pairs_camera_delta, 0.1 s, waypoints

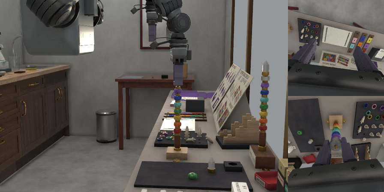R 123 -52 1356, 0 99 16, -2 -16 99, 29. L 40 -268 1762, 0 99 15, 9 -15 98, 94. Base. Camera 1242, 0 -99 -15

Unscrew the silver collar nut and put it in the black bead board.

R: position x=+0 y=-2 z=+0 rotation rx=+0.0 ry=+0.1 rz=+0.0 grip=-29 | L: position x=+0 y=+0 z=+0 | base forward=+0 left=+0 turn_left=+0.0
